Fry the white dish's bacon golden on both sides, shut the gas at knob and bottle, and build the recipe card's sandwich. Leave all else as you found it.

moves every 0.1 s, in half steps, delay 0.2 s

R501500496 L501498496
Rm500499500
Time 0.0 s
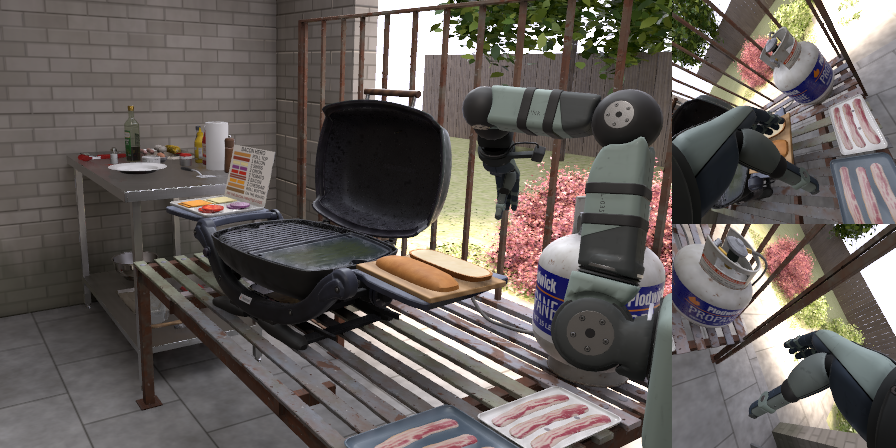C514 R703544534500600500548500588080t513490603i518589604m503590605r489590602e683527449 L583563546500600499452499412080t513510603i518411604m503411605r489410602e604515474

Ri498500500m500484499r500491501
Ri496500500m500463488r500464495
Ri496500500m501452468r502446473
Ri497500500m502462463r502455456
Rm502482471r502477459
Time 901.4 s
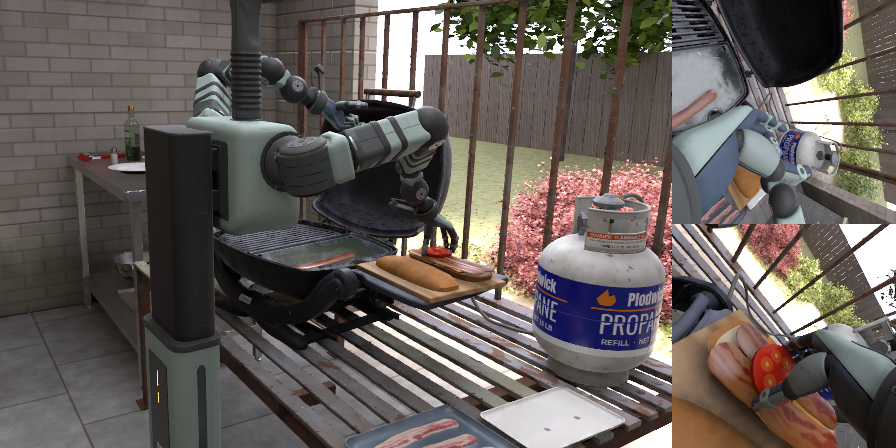C514 R571615658502600501583498556073t513496605i518582606m503581605r490577602e549528588 L520529674598500479487423437039t512496604i513426605m506463562r492466555e415505698

Rt500499500i500501500m500501500r500501500
hold
Rt500499500i500501500m500502500r500502500
Rt500499500i500501500r500502500
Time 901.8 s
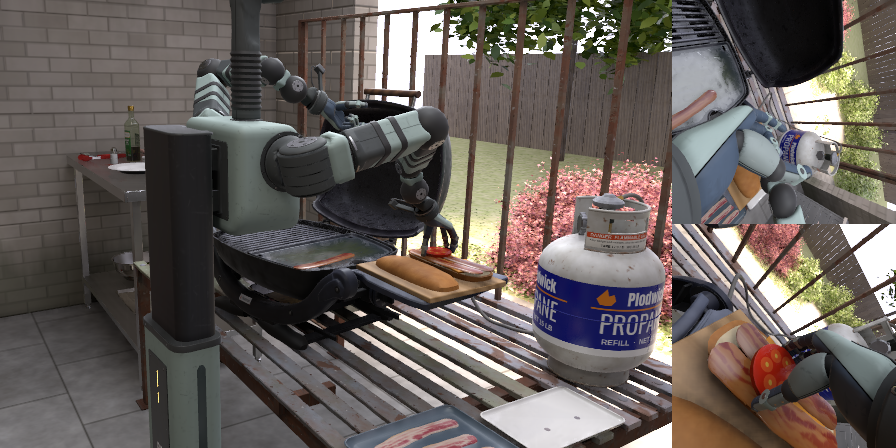C514 R571615658502600501583498556076t513494605i518583606m503582605r490578602e549528588 L520529674598500479487423437039t512496604i513426605m506463562r492466555e415505698

Rt500497499i500503499m500503500r500504500
Rt500493497i500507497m500508499r500508500
Rt500492496i500508496m500510498r500512498
Rt500494497r500512498
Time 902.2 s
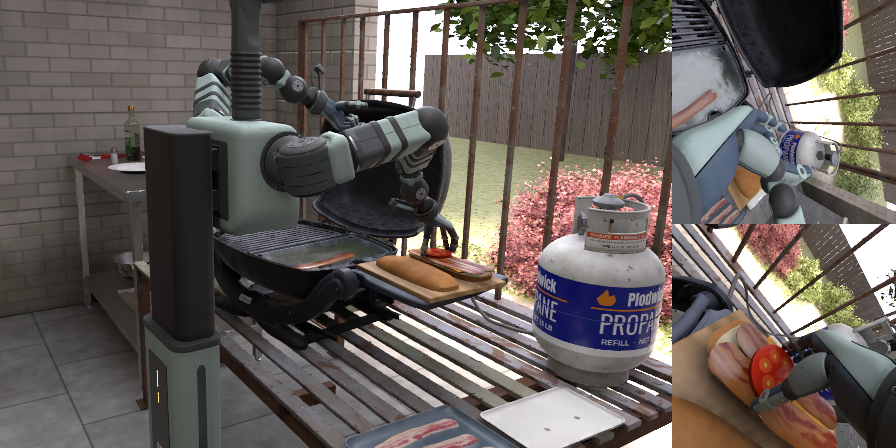C514 R571615658502600501583498556080t513492604i518585606m503586605r490582603e549528588 L520529674598500479487423437039t512496604i513426605m506463562r492466555e415505698

Ri500506497r500508498
hold
hold
Ri500504498
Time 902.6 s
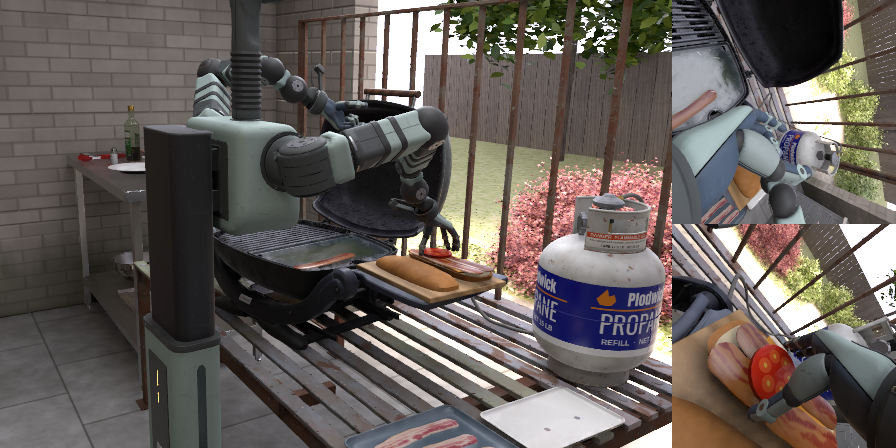C514 R571615658502600501583498556080t513486601i517589604m503593603r489594600e549528588 L520529674598500479487423437039t512496604i513426605m506463562r492466555e415505698

hold
hold
R500480498t500498499i500506497m500502499r500502498
R498462498500498500500i500506497
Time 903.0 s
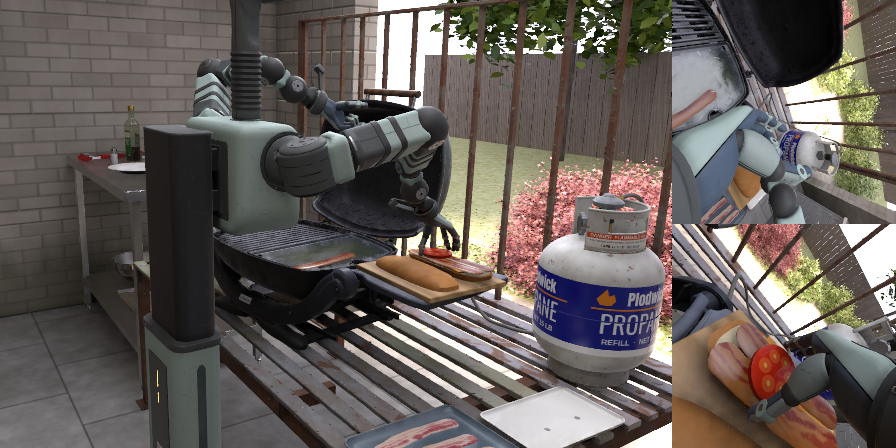C514 R571615658502600501583498556080t513486601i517589604m503593603r489594600e549528588 L520529674598500479487423437039t512496604i513426605m506463562r492466555e415505698

R491460506500488500500t500498499
R484468513500478500500
R481478519500470500500
R479490522500468500500e505502493
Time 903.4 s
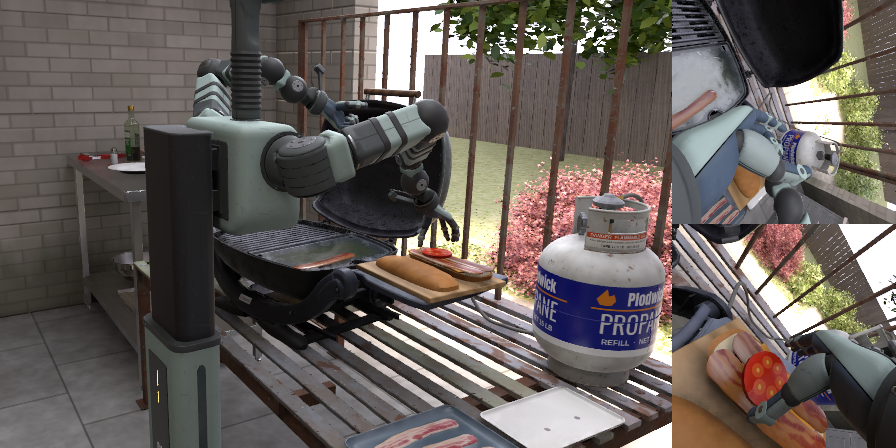C514 R569607660502600501576498565080t513484600i517592603m503595602r489596598e549523586 L520529674598500479487423437039t512496604i513426605m506463562r492466555e415505698

R477494522502466500500
R477494522502466500500
R477494522500466500500
R478492524500466500500
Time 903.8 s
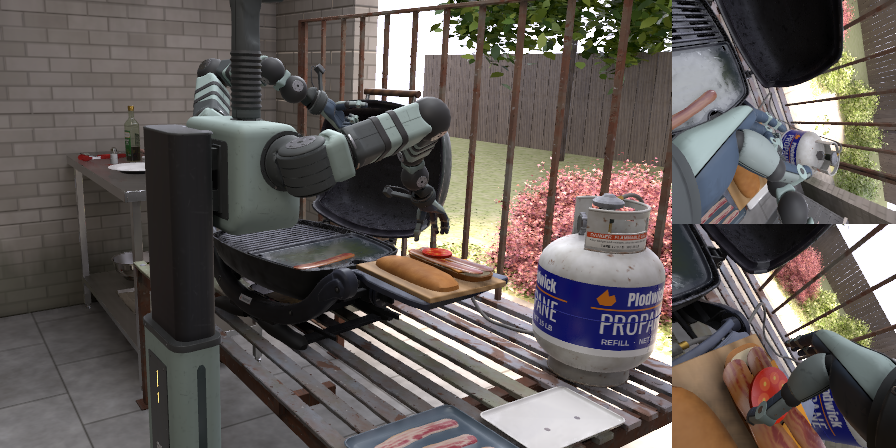C514 R565606665501600501560498580080t513484600i517592603m503595602r489596598e549523584 L520529674598500479487423437039t512496604i513426605m506463562r492466555e415505698

R477494522500466502500
R477494522500468502500
R477494522500468500500
R479494520502470500500
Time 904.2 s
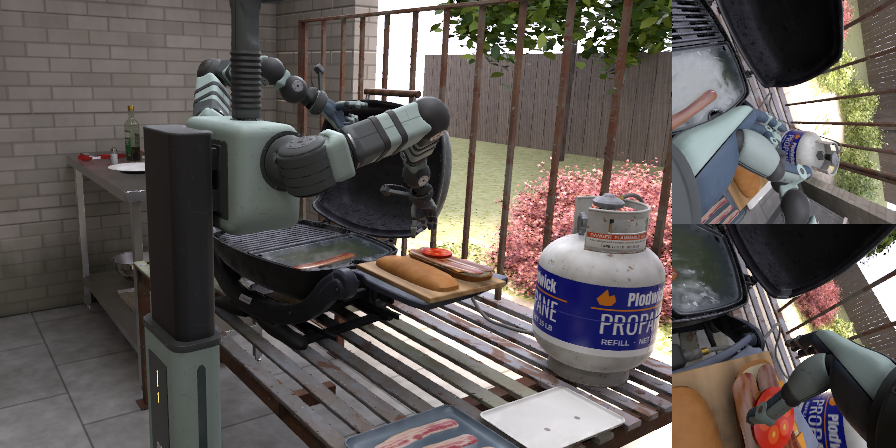C514 R560605671500600501538499593080t513484600i517592603m503595602r489596598e549523586 L520529674598500479487423437039t512496604i513426605m506463562r492466555e415505698

R482496515502476500500
R488496510500482500500
R492498503500490500500
R498498498
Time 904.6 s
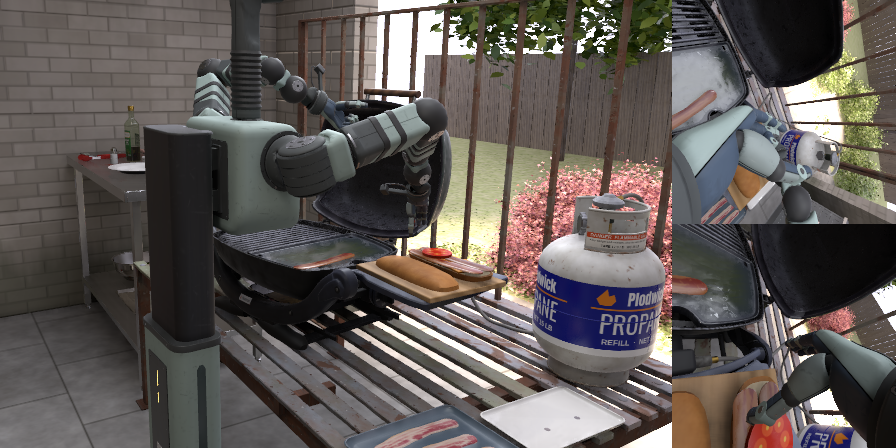C514 R556604675500600502520498598080t513484600i517592603m503595602r489596598e548524587 L520529674598500479487423437039t512496604i513426605m506463562r492466555e415504698

hold
hold
hold
B502504505
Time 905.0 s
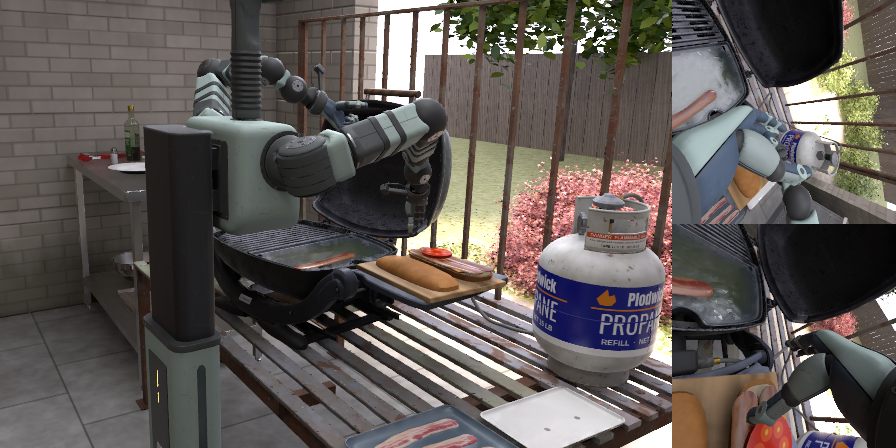C514 R556604675500600502518498598080t513484600i517592603m503595602r489596598e548524587 L520529674598500479487423437039t512496604i513426605m506463562r492466555e415504698

B506510515
B510518525
B514525535
B518532545
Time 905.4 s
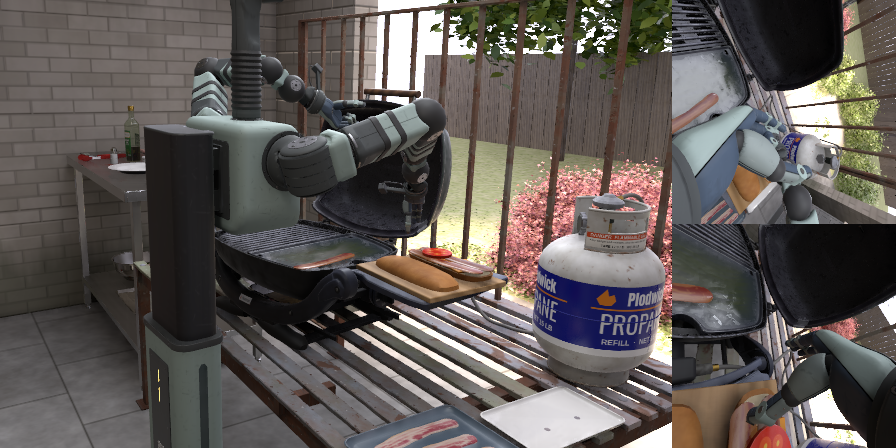C514 R552604683500600503514497599080t513484600i517592603m503595602r489596598e547524596 L517529680599500484489423437039t512496604i513426605m506463562r492466555e410504701

Ri500503498 B521538554
B523544561
B525548567
B527552572
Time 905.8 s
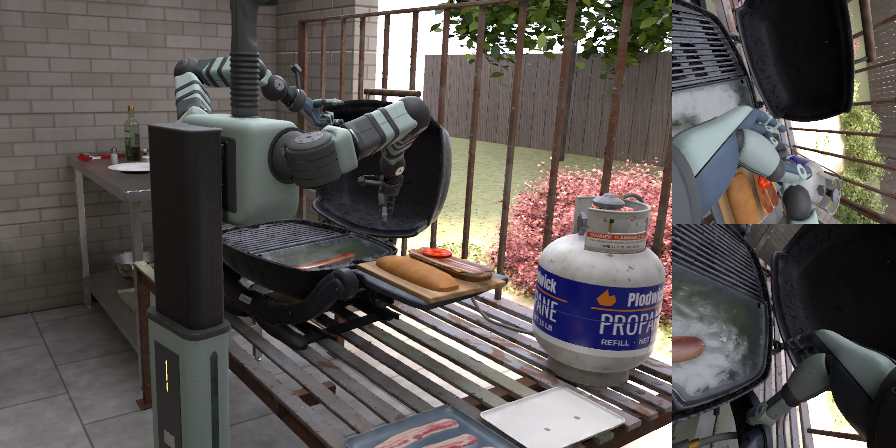C514 R532604718500600502499498600080t513484600i517592603m503595602r489596598e541524631 L497530710600500499500423436039t512496604i513426605m506463562r492466555e389505713

B528554576
B529556578
B529557579
B529557579
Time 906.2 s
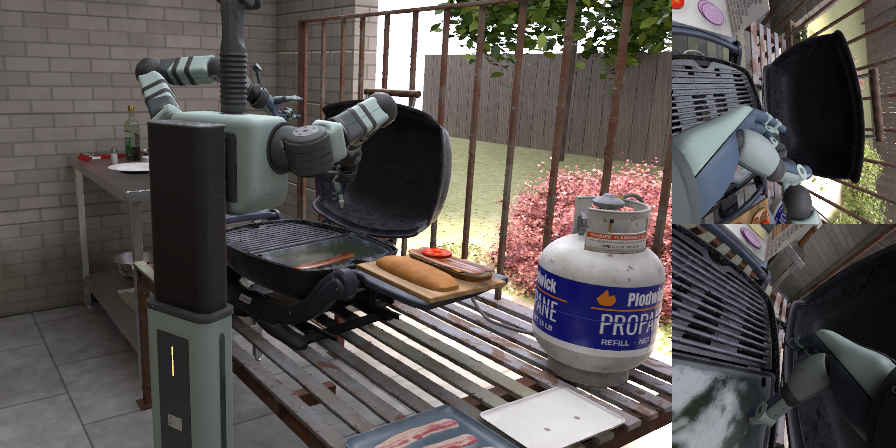C514 R488604766499600502473498596080t513484600i517592603m503595602r489596598e523524678 L457530750597500525516423438039t512496604i513426605m506463562r492466555e356504723

B528556578
B527554574
B526550569
B524546564
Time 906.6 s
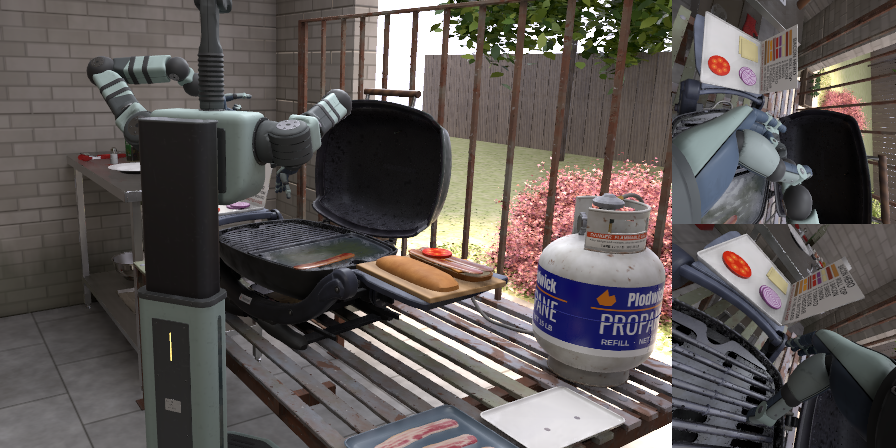C514 R445604795499600501454498589080t513484600i517592603m503595602r489596598e493523721 L417530772590500544528423443039t512496604i513426605m506463562r492466555e320504726

B521540557
B518534549
B516528540
B512521530
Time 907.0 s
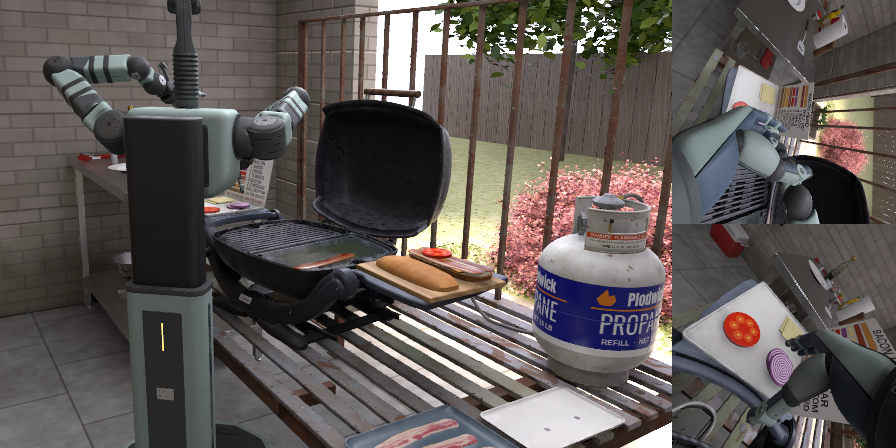C514 R404604812499600501439498579080t513484600i517592603m503595602r489596598e465523747 L381530785581500559538423448039t512496604i513426605m506463562r492466555e294504722

B508514520
B504507510
hold
hold
